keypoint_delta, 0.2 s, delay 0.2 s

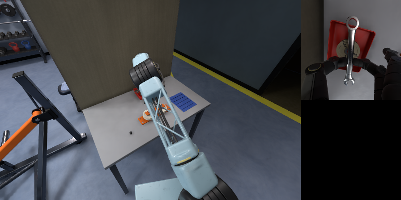R -52 711 913, 0 100 -1, 67 -1 -74, 10, tips 0 -20 158, 30 100 173, 0 14 160, -30 101 173. Camera 788, 0 69 73, 100 0 0

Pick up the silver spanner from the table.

R504500504509500496494500509t500503499i500500500m500495498r500500500
